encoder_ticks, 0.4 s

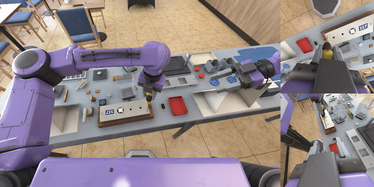R joints 99 96 89 110 -4 -100 -44, 399 -316 323, 0 82 -57, 100 -1 0, 56. L joints 101 14 91 102 -40 -113 -76, 384 -42 258, -3 2 -100, 38 93 0, 32. Torso joints 841. Base. Head 0 57. Camera 120 0 683, 54 0 -84, 0 -100 0
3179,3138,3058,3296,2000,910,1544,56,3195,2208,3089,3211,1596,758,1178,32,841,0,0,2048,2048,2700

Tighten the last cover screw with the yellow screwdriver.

3180,3139,3059,3297,2001,910,1546,56,3331,2216,2969,3225,1619,940,1757,0,840,0,0,2048,2048,2699
